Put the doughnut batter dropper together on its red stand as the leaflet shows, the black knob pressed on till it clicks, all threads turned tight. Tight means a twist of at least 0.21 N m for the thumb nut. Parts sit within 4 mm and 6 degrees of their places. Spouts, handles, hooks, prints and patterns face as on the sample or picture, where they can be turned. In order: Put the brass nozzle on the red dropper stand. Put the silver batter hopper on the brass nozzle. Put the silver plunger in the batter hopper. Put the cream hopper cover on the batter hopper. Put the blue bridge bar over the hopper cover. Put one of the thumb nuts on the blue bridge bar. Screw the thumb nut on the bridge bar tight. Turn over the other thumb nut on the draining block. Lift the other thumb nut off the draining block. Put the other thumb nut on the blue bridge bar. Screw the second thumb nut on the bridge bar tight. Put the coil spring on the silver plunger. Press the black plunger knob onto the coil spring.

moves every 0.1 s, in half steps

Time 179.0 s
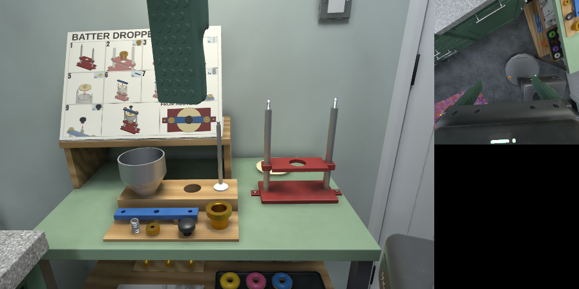C521 R491508267500600500538500592110e572412293

R500500502500500500460
R501504510500500502460
R502508524502500504460
R505518544502500504460
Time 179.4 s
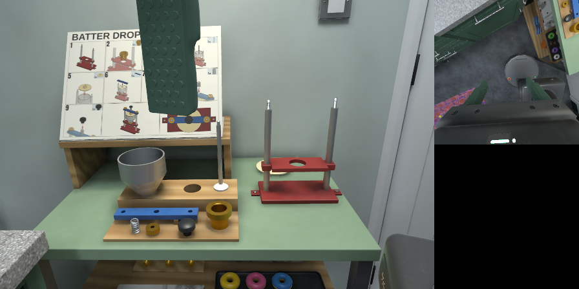C521 R492509271498600501538500592073e573412294

R507530567502500506480
R510538581504500506500
R510544589504502506500
R510548591504502506500
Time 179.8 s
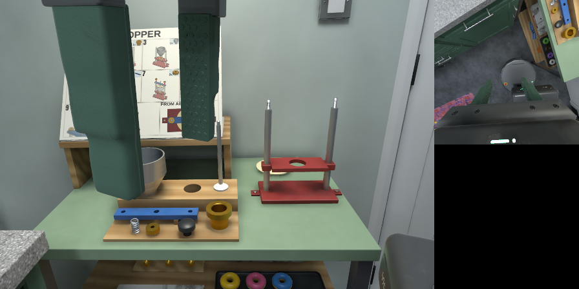C521 R494518288494600502539500592064e576412294

R512548591503500508500
R512548591503500508500
R512548591503500508500
R510548591505500508500
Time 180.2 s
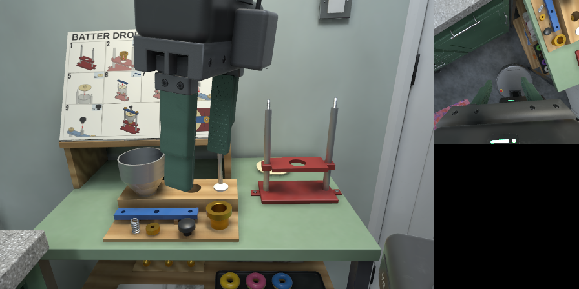C521 R496528306488599504539501592064e575412293

R512548593505500508500
R512548593506502506500
R512546593506502506500
R514546591503500508500
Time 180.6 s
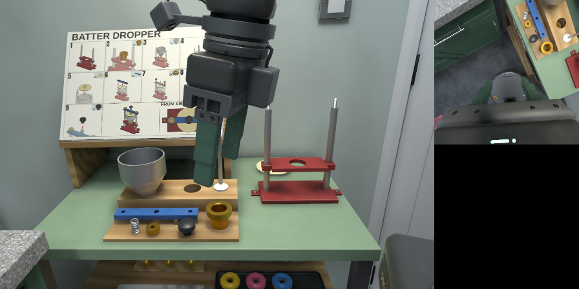C521 R500539328482598507539501592064e564412293

R514546591503500508500
R514546593506500506500
R514546593506500506500
R514546593504502506500
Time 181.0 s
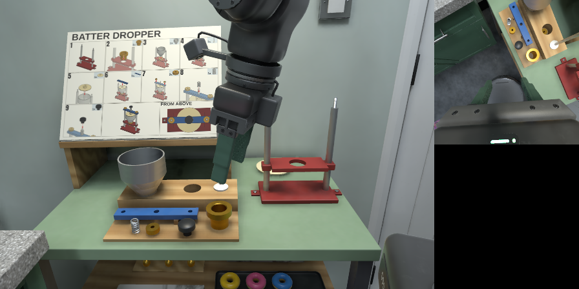C521 R503550348477597509539501592064e551414303

R514548591504502506500
R512552591504500506500
R510556587504500506500
R505558579505502508500
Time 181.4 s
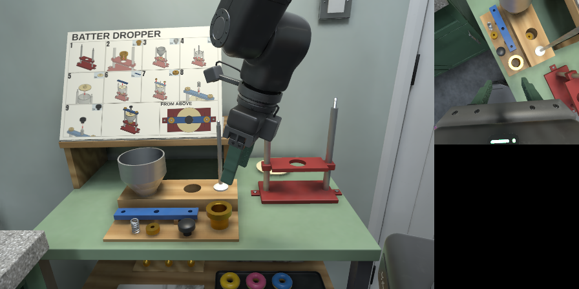C521 R506561368472595511540501592064e539420321

R497560566505502508500
R495554546504500506500
R492540524504500506500
R493522508
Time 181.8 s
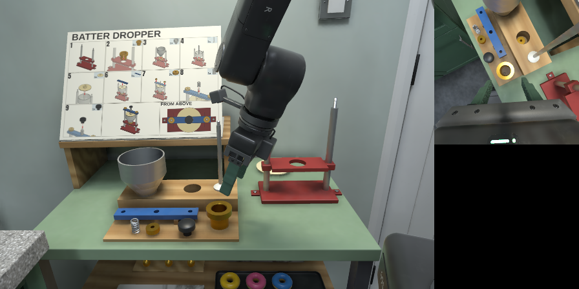C521 R505572377467594514540500592064e533429337

hold
hold
R502498496
hold
R500502498
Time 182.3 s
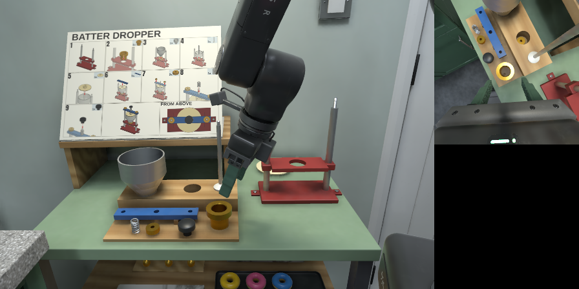C521 R504573377467593514540500592064e532429338

R494510500
R486520499
R480534501
R476546504
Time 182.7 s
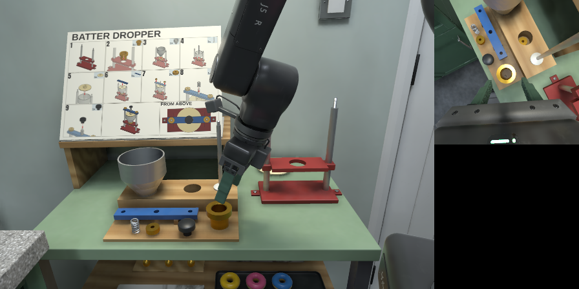C521 R502577377467593514540500592064e528433341

R480548505
R484544505
R490532503
R494522502
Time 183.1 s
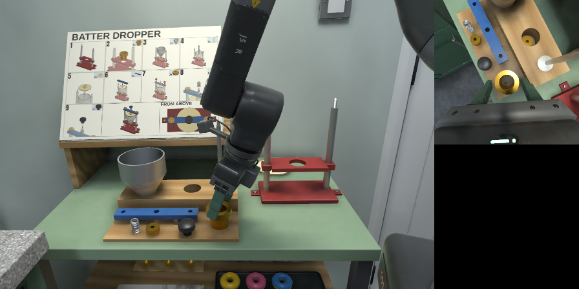C521 R498587378468594514540500592064e521441348

R498510500
hold
hold
R500498498500500502460
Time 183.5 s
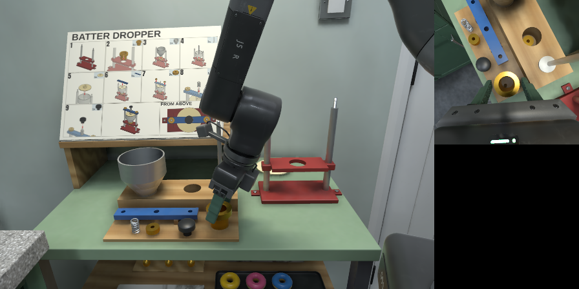C521 R497589379467593514540500592064e521442349

R500498498500500502460
R502498498500500500460
hold
R500498498502500500460
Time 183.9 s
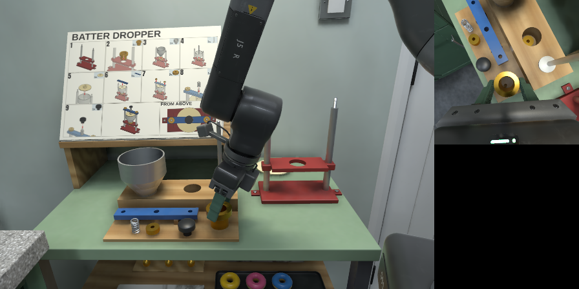C521 R497589379467593514540500592054e521442349

R500498498502500500490
R500498498500500500490
R500498498500500500490
hold
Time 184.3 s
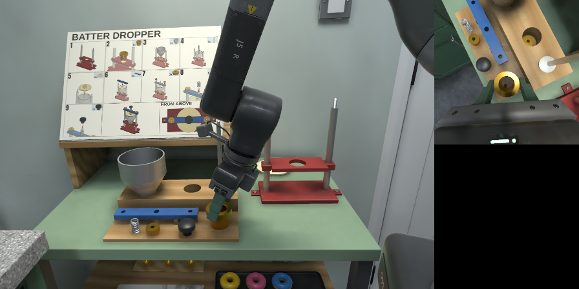C521 R497588379467593514540500592054e521442349

hold
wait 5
R500496496
hold
hold
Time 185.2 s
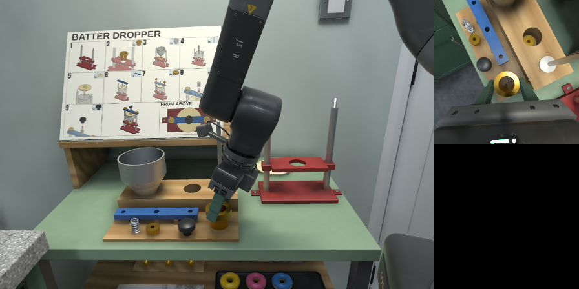C521 R497588378467593514540500592054e521442349

R502494498
R502482498
R502468498
R506452500500508500500
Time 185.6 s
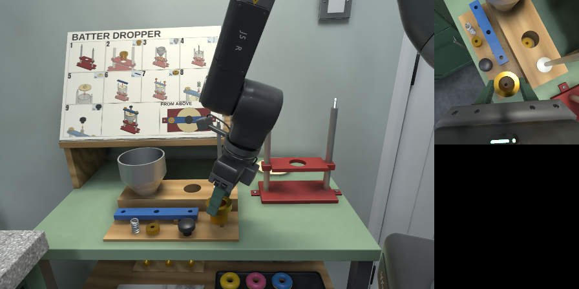C521 R497584378467593515541500591054e522439346

R514440505500518500500
R533434514500526500500
R553436524502530500500
R568444531502530500500
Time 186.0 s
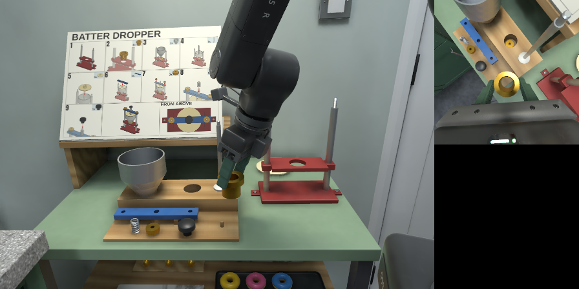C521 R506570382471593521558500582054e531430337

R578450537500528500500
R583456542500528500500
R585462546500530500500
R583468550500532500500
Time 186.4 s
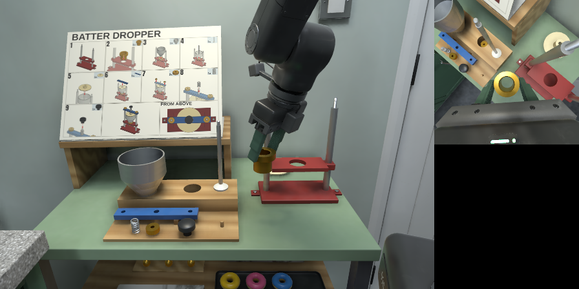C521 R522562391475593526572501569054e544424335

R579476554500534500500
R574486559502534498500
R570496563502532498500
R564508561500532500500
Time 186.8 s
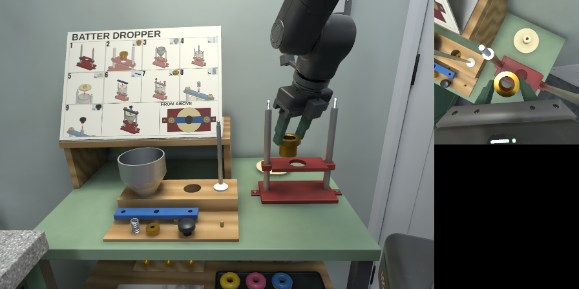C521 R540559405483593532589500546054e551424338

R555520552500530500500
R536528535500524500500
R515526515502518500500
R504516502
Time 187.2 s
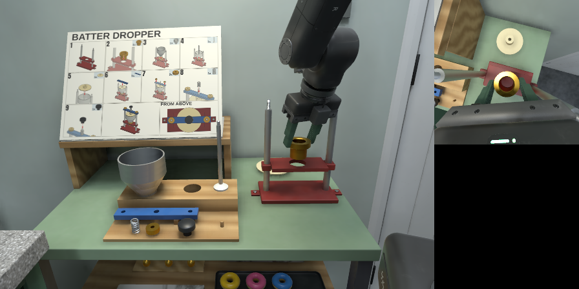C521 R546565412488593534595500531054e551428347

hold
hold
hold
R502508500
R502518500
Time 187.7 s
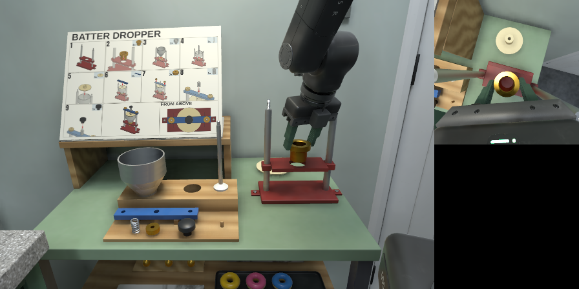C521 R547567412488593534595500531054e551429348

R500520500
R500518498
R500522498
R500528498
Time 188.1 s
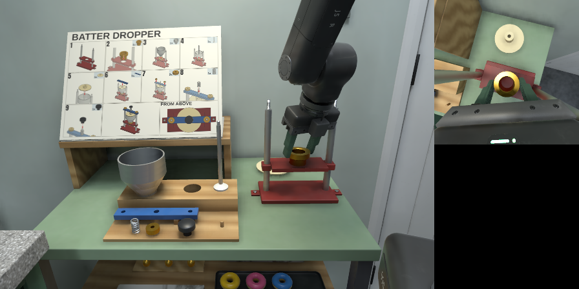C521 R547572412488593534595500531054e549433353

R500526498
R500516498
R500506498
hold
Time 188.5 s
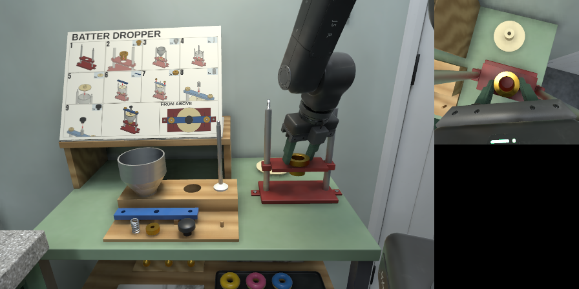C521 R546576412488593534595500531054e548435356

hold
R500500498500502500515
hold
hold
hold
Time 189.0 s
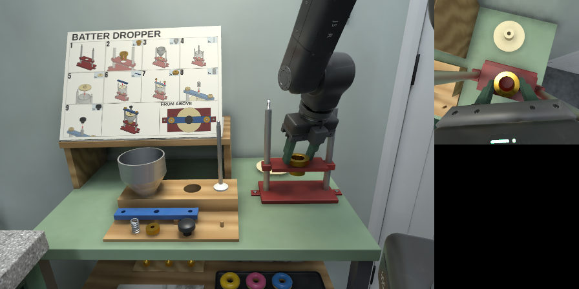C521 R546576412489593534595500531062e548436356

hold
hold
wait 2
R503482492500498500500
R499464484500496500540
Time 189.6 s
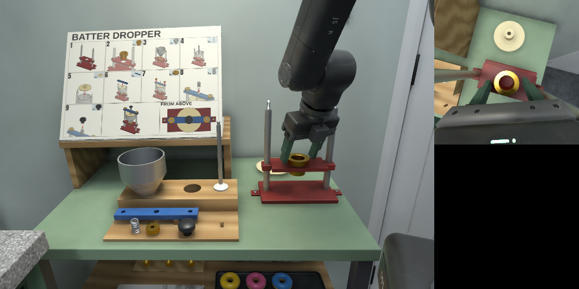C521 R547574411488593534595500531069e549435355

R478448472500488500540
R452438463500482500540
R435436455500484500537
R425438453500486500500
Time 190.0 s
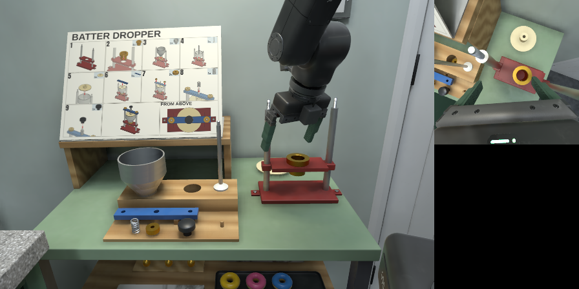C521 R535560403485593533591500542109e548426341

R419440456500486500500
R415442456500486500500
R411448460500486500500
R408452464500484500500
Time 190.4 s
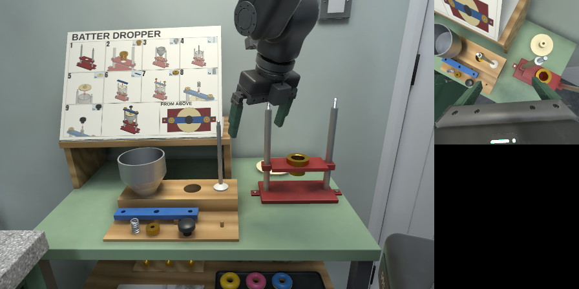C521 R516548394482593531586500551110e546420326

R404458471500484502500
R399466477500482502500
R395476487500482500500
R392484495500482500500
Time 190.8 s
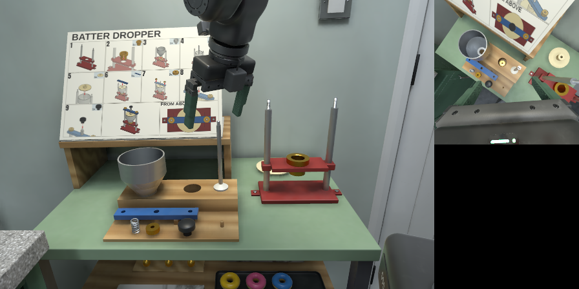C521 R497542391479593529579499561110e541419320

R392496503498482502500
R393506509498482502500
R395518515500484502500
R401532517502484500500
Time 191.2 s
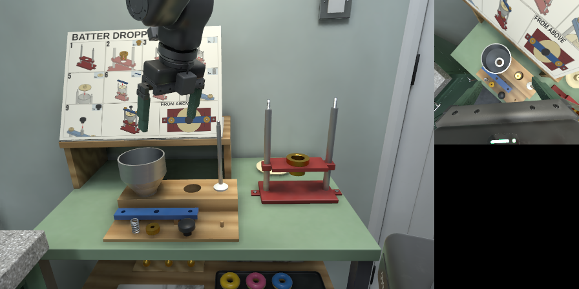C521 R473543393475594525571500571110e529425325

R417548518500482500500
R437558518500482502500
R461550513500486502500
R481534507502492502500
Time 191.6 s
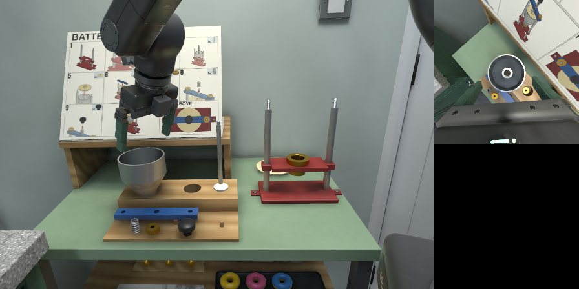C521 R457556397472594521561500579110e516435333

R496516502
hold
R502500498500500500500
hold
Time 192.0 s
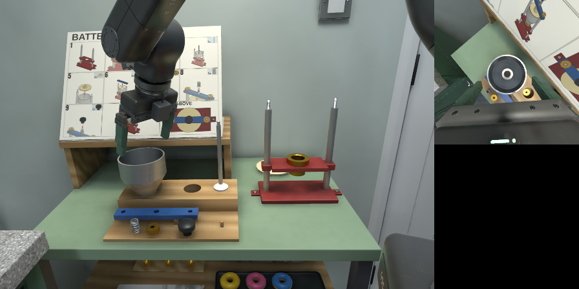C521 R457557398472593522560500580110e515437334

R500500500
R496512504
R491528507500498500500
R487546511
